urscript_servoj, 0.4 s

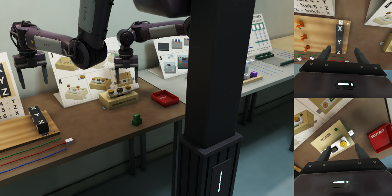R joints 23 1 -27 61 -54 -76 108, 482 -42 110, 0 0 -100, -50 -87 0, 77. L joints 15 4 23 80 -21 -96 -2, 507 368 188, 0 0 -100, 0 -100 0, 77. Torso joints 945. Base. Camera -576 530 602, 75 -49 -44, -55 -84 -1
servoj([0.4031, 0.0153, -0.4666, 1.0729, -0.9418, -1.3333, 1.8782]) # right
rq_move(76) # right
servoj([0.2635, 0.0672, 0.3958, 1.4028, -0.3613, -1.6798, -0.0398]) # left
rq_move(76) # left
set_torso([0.945])
set_base([0.000, 0.000, 0.0000])

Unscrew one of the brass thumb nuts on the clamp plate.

servoj([0.4022, 0.0147, -0.4638, 1.0744, -0.9446, -1.3371, 1.8784]) # right
rq_move(172) # right
servoj([0.2620, 0.0677, 0.3937, 1.4055, -0.3608, -1.6784, -0.0385]) # left
rq_move(172) # left
